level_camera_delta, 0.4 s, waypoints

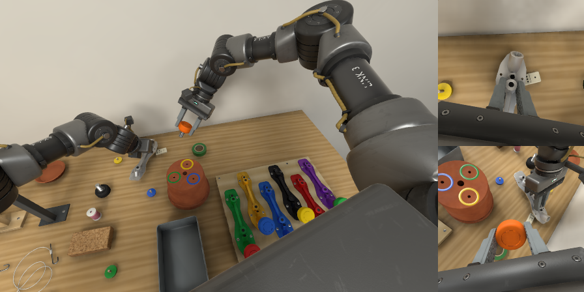R -121 466 485, -49 82 -30, -83 -35 43, 47. L -294 591 490, 2 85 52, 100 1 -7, 19. Base. Camera 624, 0 76 65, 100 0 0

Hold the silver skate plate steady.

R500500500500500500489 L522501464501559494489 B500500500
